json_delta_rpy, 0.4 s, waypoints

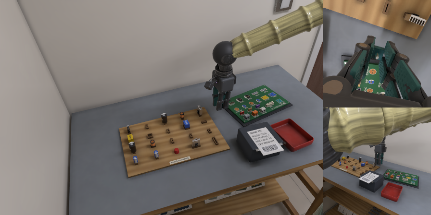R 690 -295 93, 0 0 -100, 94 -34 0, 19. Base. Camera 170 311 766, 65 -40 -65, -59 -80 -9

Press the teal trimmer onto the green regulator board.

{"arm": {"position": {"x": -42.7, "y": -111.2, "z": -1.3}, "rotation": {"roll": -0.4, "pitch": 0.1, "yaw": -33.5}, "grip": 0.09}, "base": {"forward": 0.1, "left": 0.1, "turn_left": 0.0}}
